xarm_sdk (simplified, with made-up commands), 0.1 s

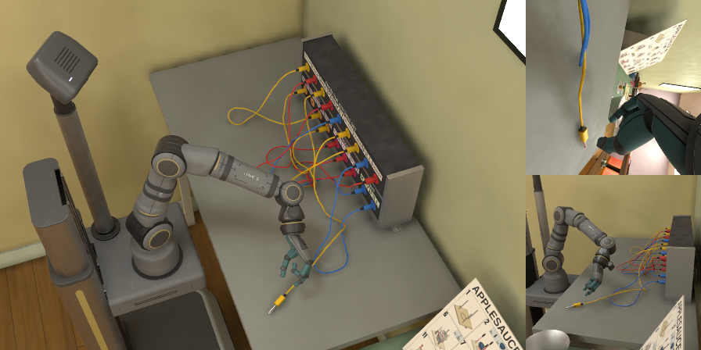R 359 -291 66, -62 -36 -69, 51 -86 -1, 18, tips 12 18 105, 13 61 105, 5 36 62. Base. Camera 9 -1135 1580, 20 61 -77, 94 -34 -2
arm.set_servo_cartesian([359.4, -291.4, 65.8, -179.4, 46.1, 31.0])
arm.set_gripper_position(187)
arm.move_thumb(12.4, 18.2, 104.6)
arm.move_index(12.9, 60.7, 105.3)
arm.move_middle(5.4, 36.2, 61.9)
base.move(0.0, 0.0, 0.0)

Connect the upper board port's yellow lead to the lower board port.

arm.set_servo_cartesian([357.9, -292.7, 59.7, -180.1, 46.1, 28.4])
arm.set_gripper_position(192)
arm.move_thumb(12.6, 18.0, 104.7)
arm.move_index(12.8, 60.6, 105.8)
arm.move_middle(5.4, 36.2, 62.1)
